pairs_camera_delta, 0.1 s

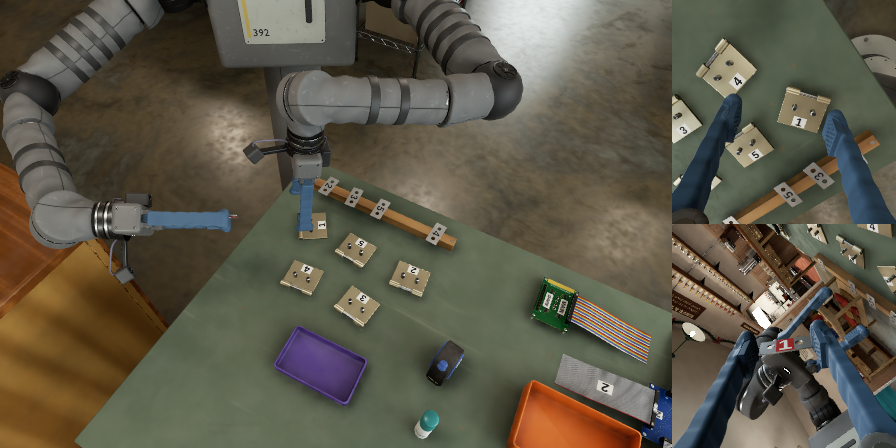R -199 -5 768, 98 1 18, -18 6 98, 54. L -70 -37 893, -10 65 76, -18 -76 62, 84. Camera 826, 0 -58 -81

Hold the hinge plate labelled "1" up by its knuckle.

R: position x=+0 y=+0 z=+0 rotation rx=-10.0 ry=+2.4 rz=+0.8 grip=-6 | L: position x=-9 y=+8 z=+53 rotation rx=+2.0 ry=-4.4 rz=+9.3
